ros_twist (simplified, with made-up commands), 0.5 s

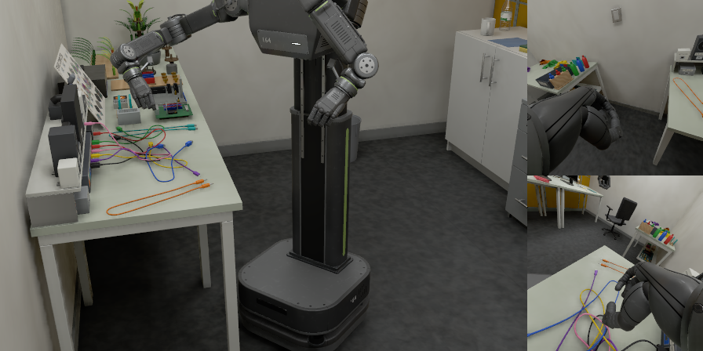R 390 -346 183, -25 16 -95, 53 85 1, 12, tips 14 22 91, 14 57 91, 6 37 62, -8 34 55, -18 33 50. L 416 301 263, 5 -49 -87, -100 -9 0, 0, tips 14 -36 90, 16 -46 92, 5 -37 57, -8 -35 51, -18 -34 46. Base. Camera 1744 1153 827, -72 -56 -41, -60 80 -3

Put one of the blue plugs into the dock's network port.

right_twist: {linear: {x: 0.004, y: 0.002, z: -0.001}, angular: {x: 0.00, y: 0.00, z: 0.00}}
right_gripper: {position: 0.012}
right_thumb: {thumb_x: 0.000, thumb_y: 0.000, thumb_z: 0.000}
right_index: {index_x: 0.000, index_y: 0.000, index_z: 0.000}
right_middle: {middle_x: 0.000, middle_y: 0.000, middle_z: 0.000}
right_ring: {ring_x: 0.000, ring_y: 0.000, ring_z: 0.000}
right_little: {little_x: 0.000, little_y: 0.000, little_z: 0.000}
left_twist: {linear: {x: 0.004, y: 0.003, z: -0.002}, angular: {x: 0.00, y: 0.01, z: 0.00}}
left_gripper: {position: 0.000}
left_thumb: {thumb_x: 0.000, thumb_y: 0.000, thumb_z: 0.000}
left_index: {index_x: 0.000, index_y: 0.000, index_z: 0.000}
left_middle: {middle_x: 0.000, middle_y: 0.000, middle_z: 0.000}
left_ring: {ring_x: 0.000, ring_y: 0.000, ring_z: 0.000}
left_little: {little_x: 0.000, little_y: 0.000, little_z: 0.000}
cmd_vel: {linear: {x: 0.000, y: 0.000}, angular: {z: 0.001}}
